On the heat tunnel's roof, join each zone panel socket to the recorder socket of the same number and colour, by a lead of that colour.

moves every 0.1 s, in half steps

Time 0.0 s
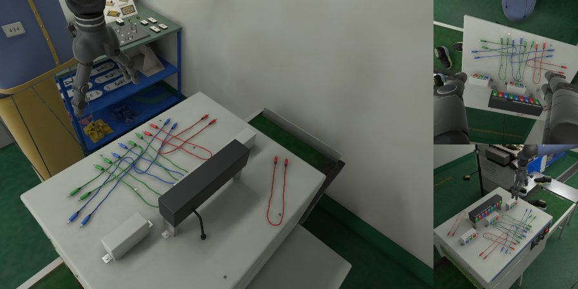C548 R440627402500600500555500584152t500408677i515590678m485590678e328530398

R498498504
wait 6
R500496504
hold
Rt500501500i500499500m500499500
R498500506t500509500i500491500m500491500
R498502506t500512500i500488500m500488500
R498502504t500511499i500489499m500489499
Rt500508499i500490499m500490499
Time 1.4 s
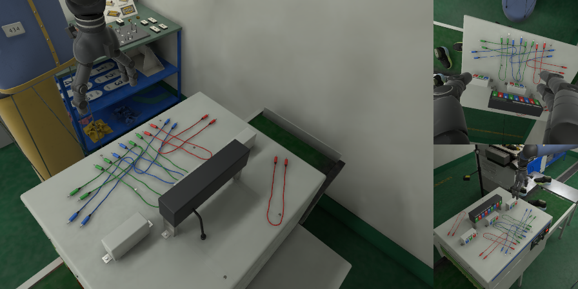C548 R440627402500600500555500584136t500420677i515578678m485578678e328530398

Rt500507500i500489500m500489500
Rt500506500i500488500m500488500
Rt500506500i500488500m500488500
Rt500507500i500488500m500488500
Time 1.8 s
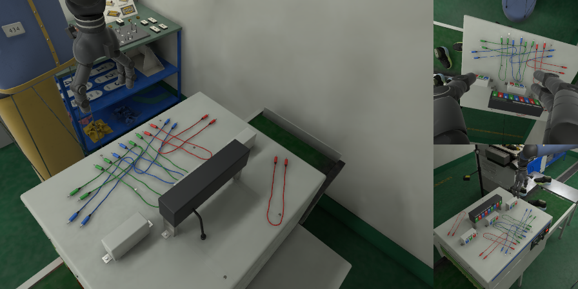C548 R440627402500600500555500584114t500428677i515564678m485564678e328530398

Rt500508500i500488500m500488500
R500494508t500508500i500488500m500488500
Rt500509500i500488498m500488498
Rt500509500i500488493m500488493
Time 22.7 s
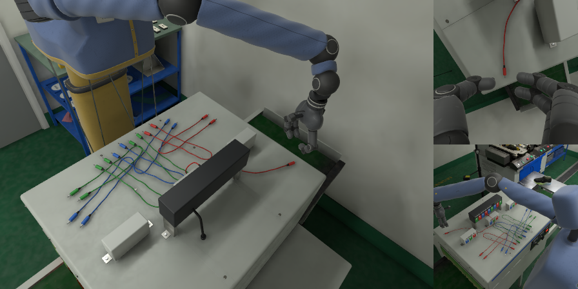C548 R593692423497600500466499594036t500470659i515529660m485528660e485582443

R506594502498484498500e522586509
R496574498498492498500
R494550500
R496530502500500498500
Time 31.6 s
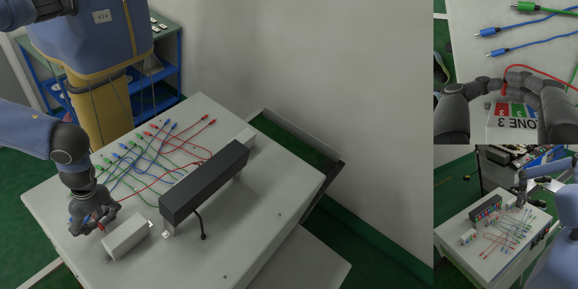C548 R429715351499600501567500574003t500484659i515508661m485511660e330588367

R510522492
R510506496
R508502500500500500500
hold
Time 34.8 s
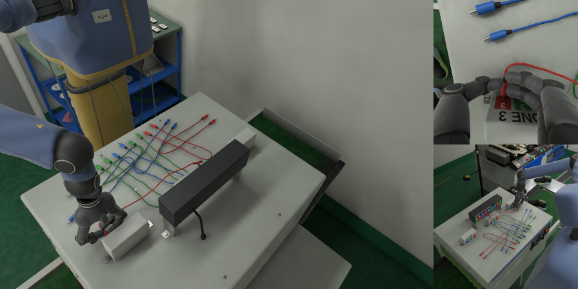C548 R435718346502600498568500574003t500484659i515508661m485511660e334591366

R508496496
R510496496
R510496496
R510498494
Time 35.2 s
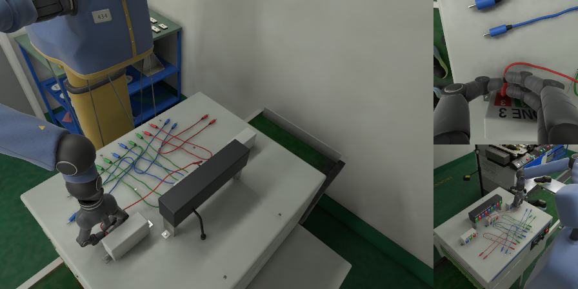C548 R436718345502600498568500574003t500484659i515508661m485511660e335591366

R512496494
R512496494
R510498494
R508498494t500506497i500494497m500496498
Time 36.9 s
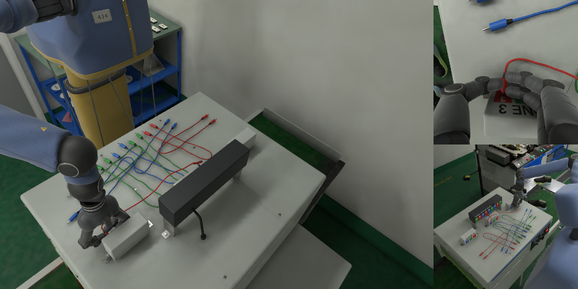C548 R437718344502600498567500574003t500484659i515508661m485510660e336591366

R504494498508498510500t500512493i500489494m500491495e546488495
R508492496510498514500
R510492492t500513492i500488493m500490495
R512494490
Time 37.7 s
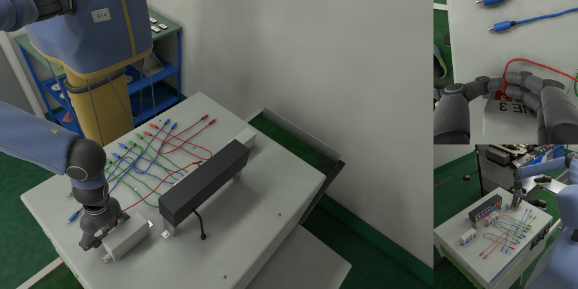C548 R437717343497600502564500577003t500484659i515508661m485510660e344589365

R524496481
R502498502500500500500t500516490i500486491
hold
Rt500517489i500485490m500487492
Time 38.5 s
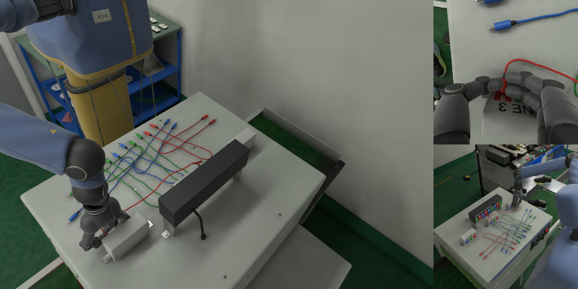C548 R438718343497600502563500578002t500484659i515508661m485510660e342590365

Rt500519487i500483489
R502498502
Rt500520487m500485491
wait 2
R500498502t500512493i500490494m500491495
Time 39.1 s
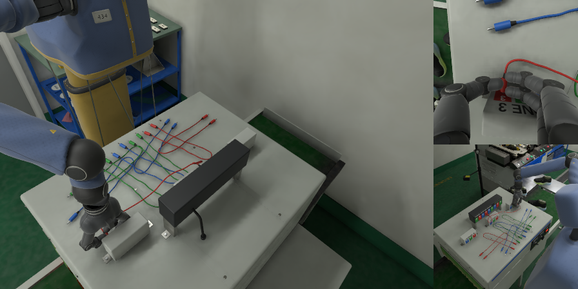C548 R438718343497600502563500578002t500484659i515508661m485510660e342589365

R500498504t500501500i500499500m500499500
Rt500499500i500501500m500501500
Rt500497500i500503500m500503500
R500498504500504500500t500496500i500504500m500504500
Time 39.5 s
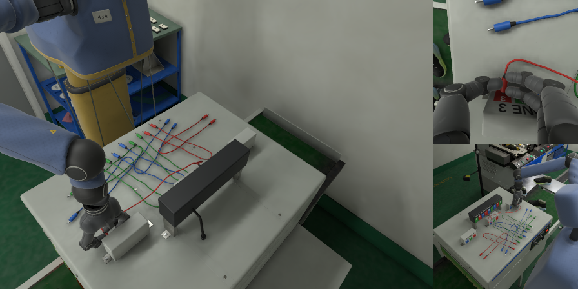C548 R437718343497600502563500577004t500483659i515509662m485510660e342590365

R500500506t500494499i500509499m500507500
R498502506498506498500t500496499i500508499m500508500
R496502506498508498500t500500499m500507500
R496500506498506498500t500502500m500505500
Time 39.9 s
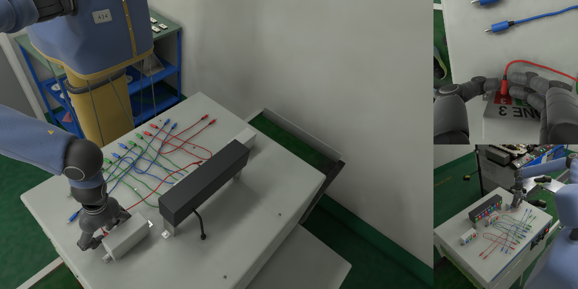C548 R437719344499600501567500575017t500478659i515517661m485518660e340591365

R498498508
R498498506t500502500m500500501
R500498504500502500500t500501500m500498500
Rm500497500
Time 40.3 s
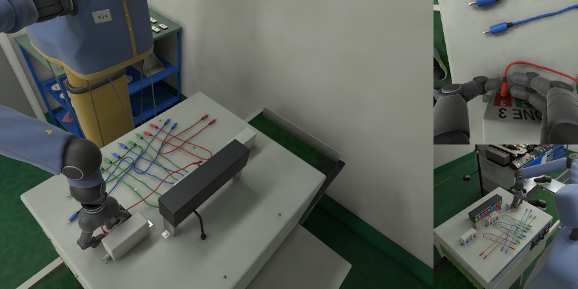C548 R437719344499600501568500574016t500481659i515518661m485520660e339591365

hold
hold
hold
R498496504
hold
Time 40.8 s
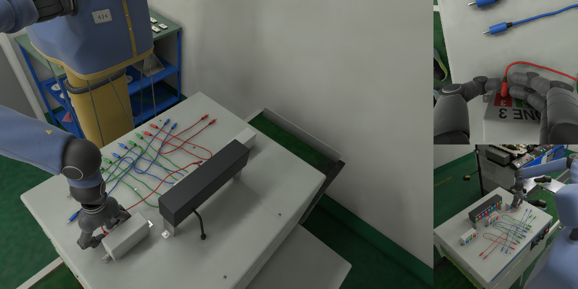C548 R436719344499600501568500573015t500481659i515518661m485518660e339591365

hold
hold
Rt500505500i500494499m500495500
hold
R498498504m500495500
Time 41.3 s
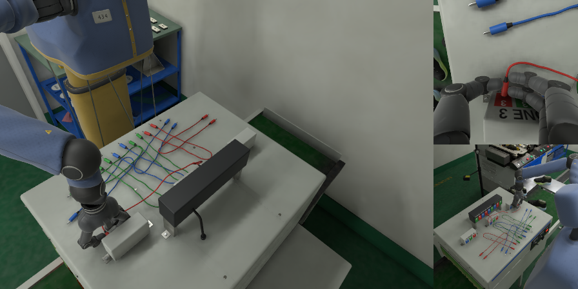C548 R436719344499600501568500573008t500484659i515513660m485514660e339591365

Rt500498500i500495500m500499500
hold
Ri500495500
Rt500501500i500499500
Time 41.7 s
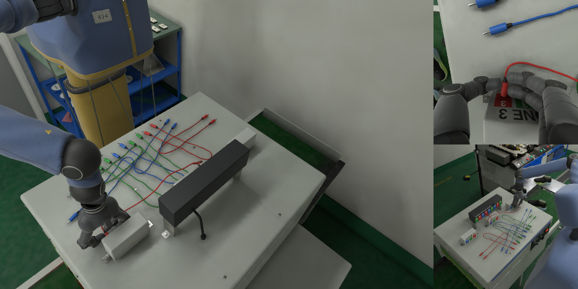C548 R436719344499600501568500574008t500482659i515510660m485514660e339591365

Rt500509496i500495497m500494497
Rt500515492i500490494m500489494
Rt500513493m500490495
Rt500514492i500489493m500488494
hold
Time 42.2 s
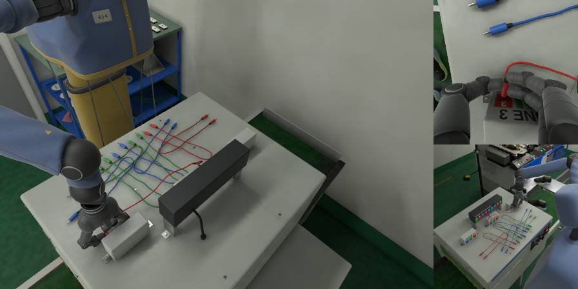C548 R436719344499600501568500573004t500485658i515510660m485513659e339591365

Ri500488493
Rt500514491m500487494
Rt500515491i500487493
Rm500487493
Rm500486493
Rt500516490i500486492
Rt500517490m500486492
Rt500517489m500485492
Ri500485492
R502494502502498502500t500518488i500485491
R504492498508496508500m500484491
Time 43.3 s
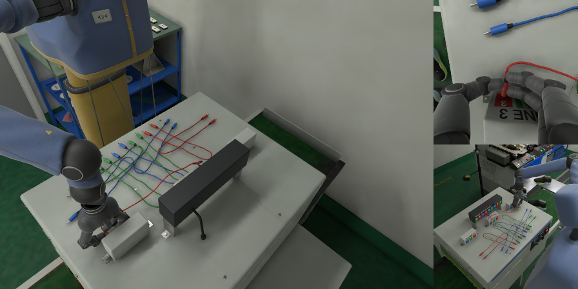C548 R436719344498600502567500574003t500486658i515509660m485512660e339591365

R508490494510496512500t500519487i500484490m500483490
R512492492506496508500
R516494492
R514494490
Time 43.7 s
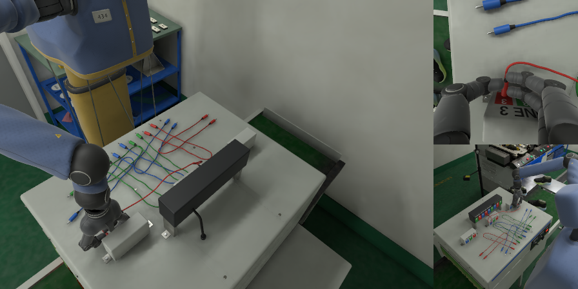C548 R436719344493600506565500576003t500486658i515509660m485512660e345590364

R516494488e524492499
Re526492499
hold
R512494494
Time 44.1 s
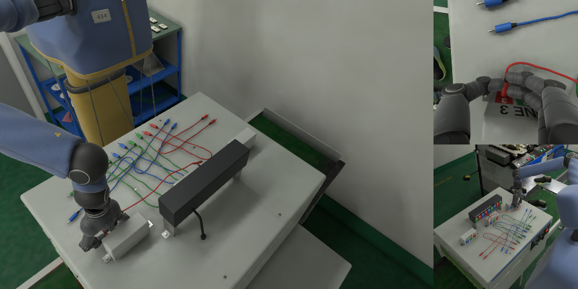C548 R437719343495600505564500577003t500486658i515509660m485512660e346589365

R508494498
R506494500
R504494502
R504494502
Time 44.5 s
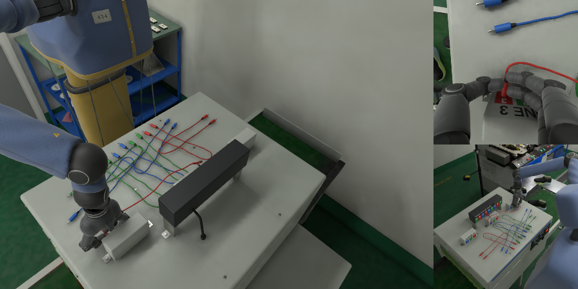C548 R437719343495600505564499577002t500486658i515509660m485512660e345589365

R504494502
hold
R504494502
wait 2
R502494504t500518488i500485491m500484491
Rt500509494i500495495m500494495
Rt500494499i500510499m500508499
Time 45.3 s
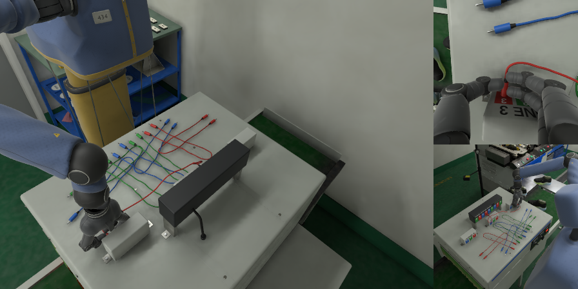C548 R437719343495600505564499577003t500486658i515509660m485512660e344589365

Rt500485502i500514500m500515500
Rt500483503i500517501m500517501
R502490504t500488502i500513501m500516501
R500478504t500496500m500511500
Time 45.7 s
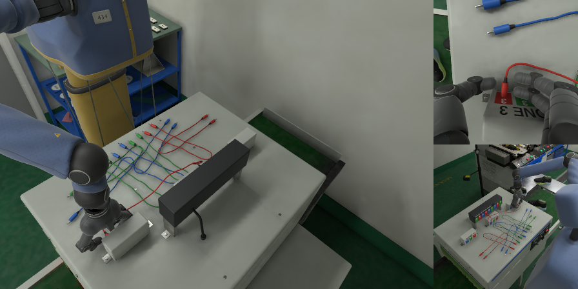C548 R437718344494600506565499576031t500471660i515524660m485526660e345589365

R498460506t500500499i500503500m500507500
R492436510498502498500t500501499
R484422518494502496500m500497500
R475430527494500494500m500495500
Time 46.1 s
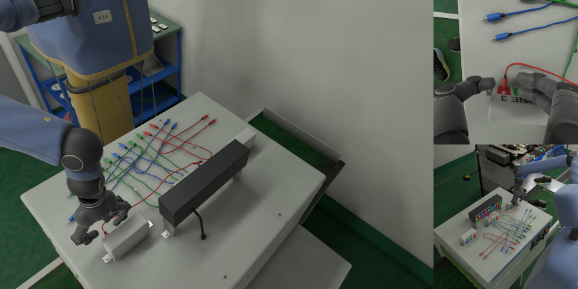C548 R435707345495600504566500575039t500470659i515529660m485534660e338585366

R471452533494500494500m500495500e446492511
R475476529e458494509
R485490520e478500505
R492498512
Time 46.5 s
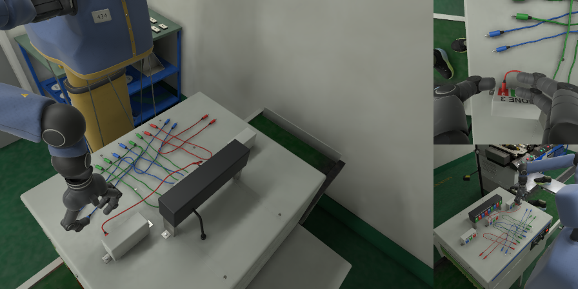C548 R430701350499600501566500575037t500470659i515529660m485529660e329584368

hold
R500496504500500500500
R498496506
hold
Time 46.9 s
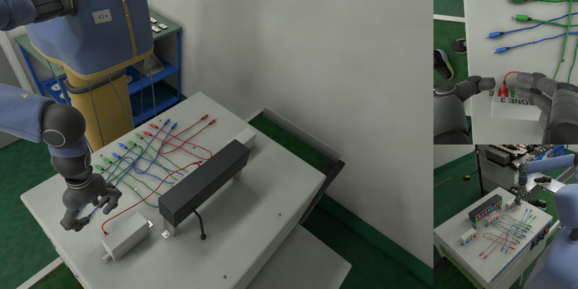C548 R430701350498600501566500575036t500470659i515529660m485529660e328584369

hold
B499501500
B492504499
B480511499
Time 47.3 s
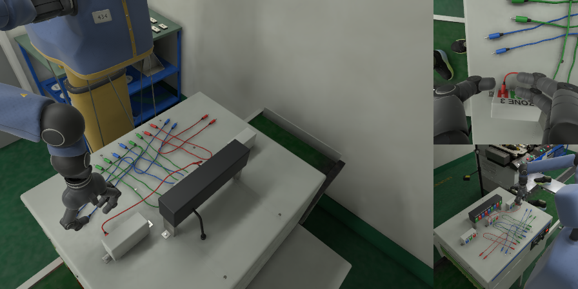C548 R429701351498600501566500575036t500470659i515529660m485529660e328584370

B467519499
B457525498
B451528498
B452527499
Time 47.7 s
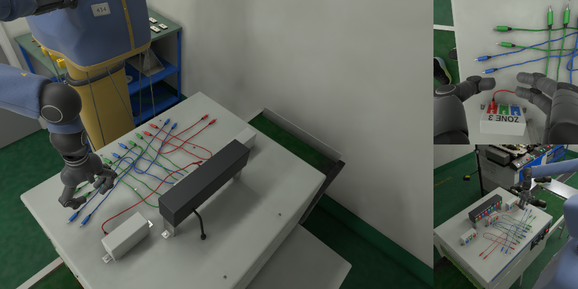C548 R423701367498600501566500575036t500470659i515529660m485529660e321584389

B458524498
B469518498
B482511499
hold
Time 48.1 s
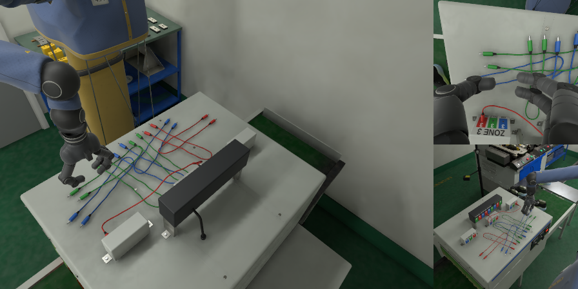C548 R417700385498600501566501575036t500470659i515529660m485529660e317584403

hold
hold
hold
hold
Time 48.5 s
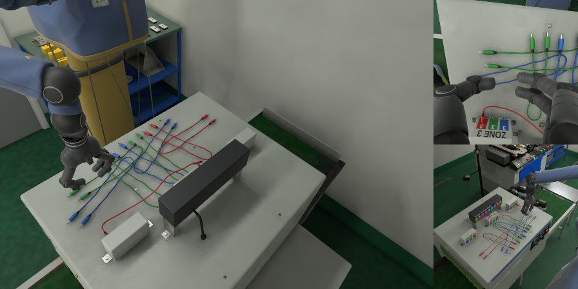C548 R418702384498600502567500575036t500470659i515529660m485529660e317584404

hold
hold
hold
R500496500
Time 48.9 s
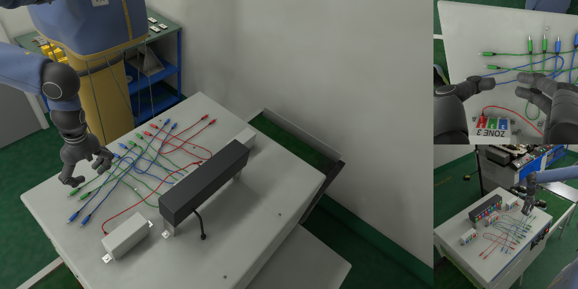C548 R417701385498600501567500575036t500470659i515529660m485529660e317584404

R500480504
R500464510500496500500
R507460526500472500500
R511468540500444500500e504486502
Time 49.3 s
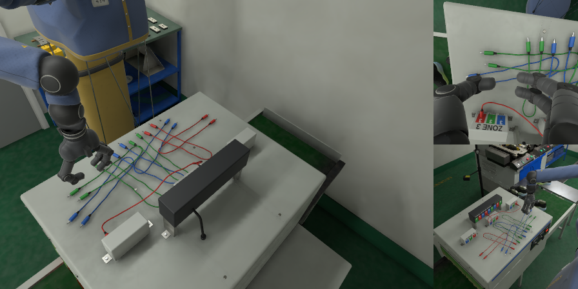C548 R418696385498600501564500577036t500470659i515529660m485529660e316582404

R513482546500424500500e508484502
R513494542502414500500e508490500
R511504538502410500500e510492500
R511506534502410500500e508496498
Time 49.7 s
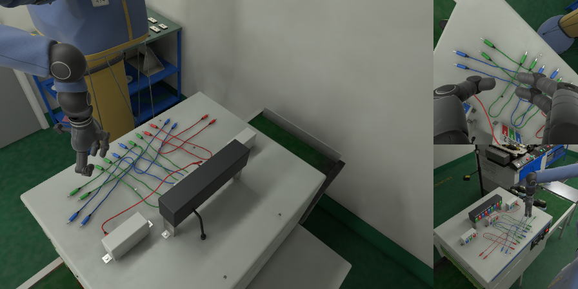C548 R420694394498600501514500599036t500470659i515529660m485529660e318579405

R509506532502410500500e510498498
R509504532502410500500e510498498
R509506532502412500500e512494500
R509506530502410500500e514492500
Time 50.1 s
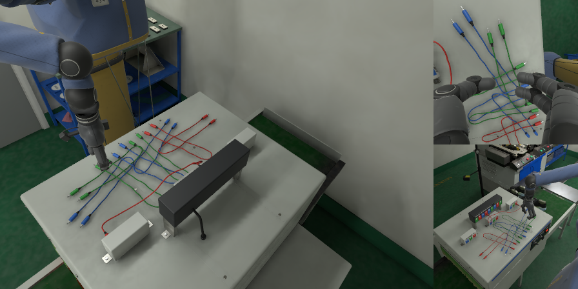C548 R422696400498600501450498587036t500470659i515529660m485529660e321577404

R507508530502412500500e514492500
R509506528502412500500
R509508530502412502500
R509508530500410502500e520496497
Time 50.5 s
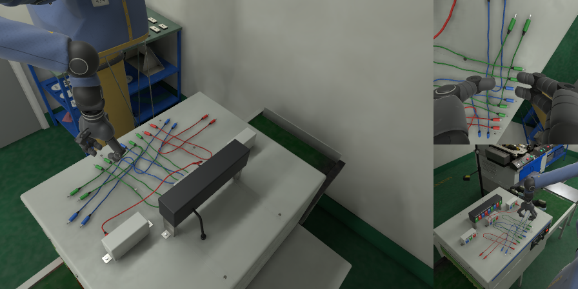C548 R424698405497600500408497539036t500470659i515529660m485529660e325575404

R509510530500410502500e522490499
R509510530500410502500e520490499
R509512534500408502500e518496498
R509514534500412502500e516502496
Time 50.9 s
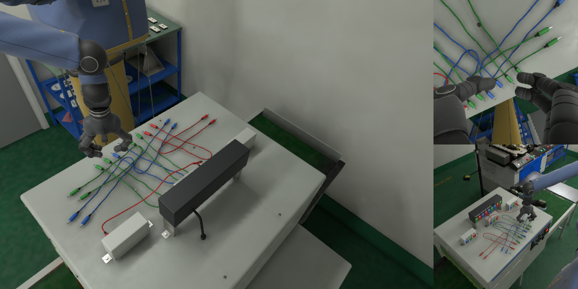C548 R425701411496600498403496474036t500470659i515529660m485529660e330572404

R509516536500414502500e514514494
R509520536500418502500e510530490
R509528536500440500500e506538488
R509534532500464500500e514528490
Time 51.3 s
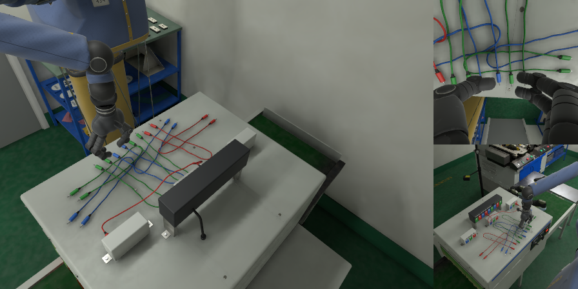C548 R428706418497600496438495422036t500470659i515529660m485529660e334576402

R505530522500484500500e512518494
R502520512
R500512506
R500504504
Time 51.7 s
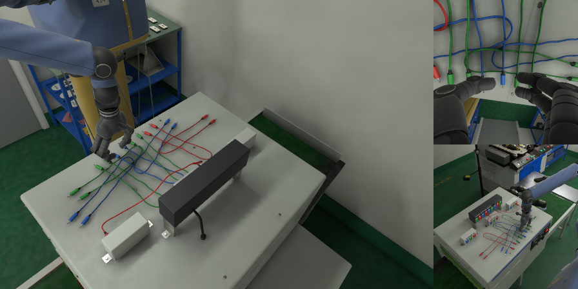C548 R428712421497600495444494417036t500470659i515529660m485529660e337578402

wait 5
R502496504
hold
hold
hold
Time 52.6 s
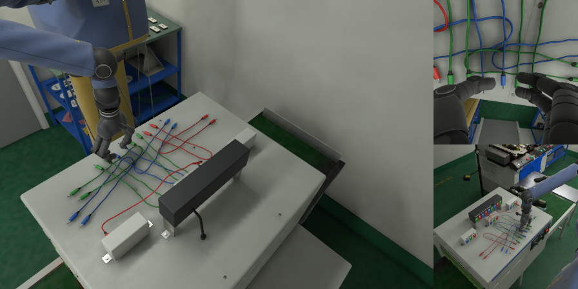C548 R429712421497600496444495418036t500470659i515529660m485529660e337578401

R496502506502498498500t500507500i500492500m500492500
R494506508504496498500t500511500i500488500m500488500
R490510510504496498500t500510500i500488500m500488500
R490514512504496498500t500508500i500495500m500495500e474534495
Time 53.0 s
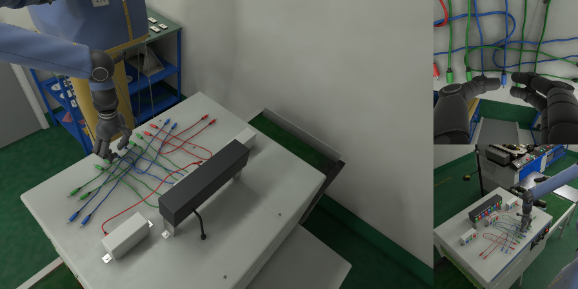C548 R427714422498600498446497416015t500480659i515518660m485518660e335580401

R490518512504496498500t500505500i500495500m500495500e468544493
R490518510504496498500t500500497i500496498m500496498e472542495
R494518508t500499500i500497500m500497500
R498516506t500502499i500497499m500497499
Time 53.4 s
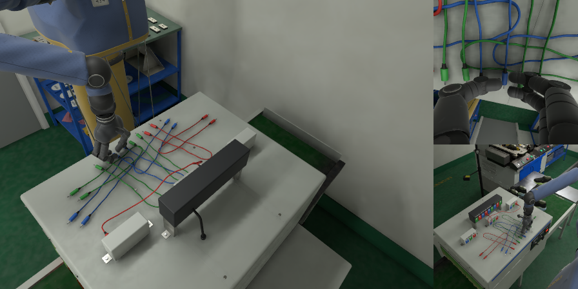C548 R426718423500600500447500415010t500482658i515514660m485514659e331587400

R500516506t500509496i500493497m500493497
R500514504t500501500i500499500m500499500
R500510504t500499501i500502501m500502501
R500506502t500497503
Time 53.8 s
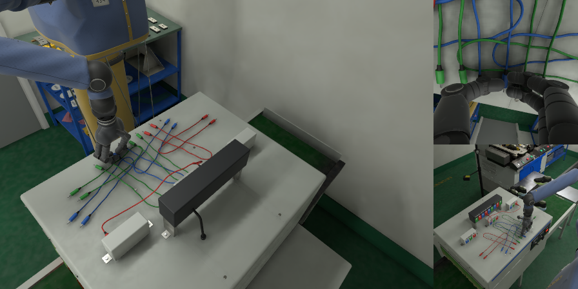C548 R426721424500600500447500415003t500486656i515511659m485512659e331589400

Rt500498503
Rt500498504m500501501
Rt500497504
Rt500499502
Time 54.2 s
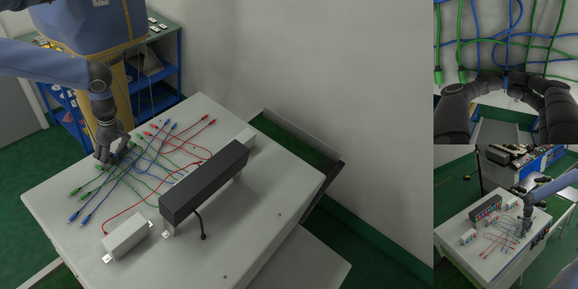C548 R426721424500600500447500415007t500484660i515514660m485513659e332589400

Rt500500499
Rt500501499
Rm500502501
Rm500502502
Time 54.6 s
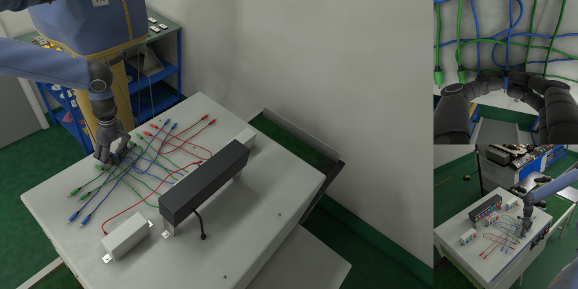C548 R426721424499600500447500415006t500484659i515514660m485513659e332589400

Rt500505500i500496501m500497502
R498496504m500497501
Rt500500499i500495500m500501501
Rt500503497i500498498m500498498
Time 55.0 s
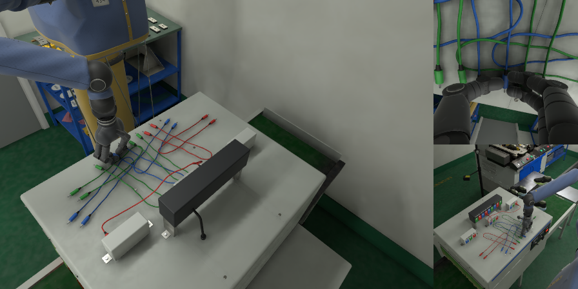C548 R426721424499600500447500415005t500485660i515512661m485512660e332589400

R500498504t500506496i500496497m500496497
Rt500509495i500495496m500495497
R502492504
R504480504i500494496m500494497
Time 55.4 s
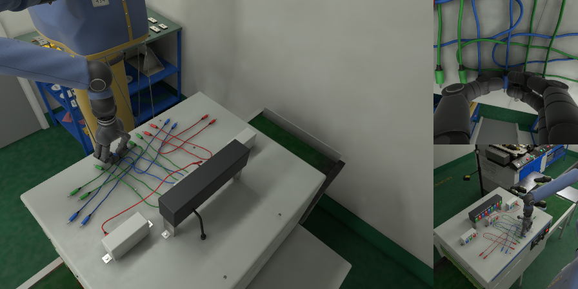C548 R426721424500600500447500415005t500485659i515512661m485512660e331589400

R514472508500500498500
R534476511
R544492515
R544508513
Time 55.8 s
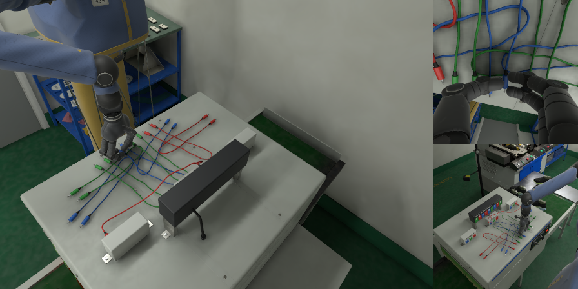C548 R431717425500600500447500415005t500485660i515512661m485512660e336587400

R532516511e538504497
R514516508
R502512504
R498506504
